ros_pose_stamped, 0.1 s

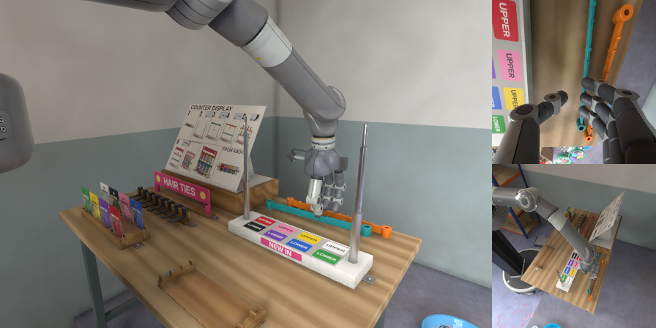R 714 -356 60, 9 -4 -99, 92 -39 10, 21, tips 0 -24 176, 30 21 178, 0 21 178, -30 21 178. Base. Camera -41 -343 375, 93 26 -25, 26 -96 -1
pose: {position: {x: 0.7135, y: -0.3562, z: 0.0605}, orientation: {x: 0.833, y: 0.551, z: 0.029, w: 0.043}}
gripper: {position: 0.0213}
thumb: {thumb_x: 0.0000, thumb_y: -0.0236, thumb_z: 0.1761}
index: {index_x: 0.0303, index_y: 0.0210, index_z: 0.1783}
middle: {middle_x: 0.0000, middle_y: 0.0210, middle_z: 0.1781}
ring: {ring_x: -0.0303, ring_y: 0.0206, ring_z: 0.1782}
base: {forward: 0.0000, left: 0.0000, turn_left: 0.000}

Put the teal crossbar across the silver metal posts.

pose: {position: {x: 0.7395, y: -0.3402, z: 0.0560}, orientation: {x: 0.828, y: 0.554, z: 0.047, w: 0.071}}
gripper: {position: 0.0214}
thumb: {thumb_x: 0.0000, thumb_y: -0.0234, thumb_z: 0.1756}
index: {index_x: 0.0303, index_y: 0.0213, index_z: 0.1782}
middle: {middle_x: 0.0000, middle_y: 0.0207, middle_z: 0.1780}
ring: {ring_x: -0.0303, ring_y: 0.0211, ring_z: 0.1782}
